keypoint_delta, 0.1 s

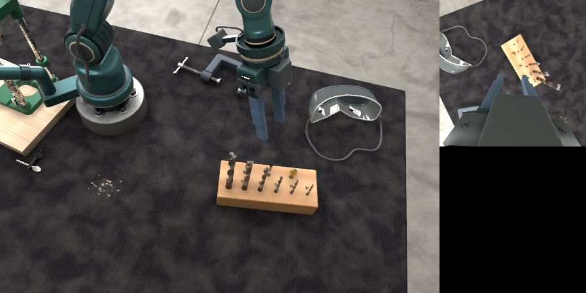R 109 494 361, 23 95 -20, -66 0 -75, 40. Camera 644, 3 84 53, 100 -4 0

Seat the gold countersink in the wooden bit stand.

done
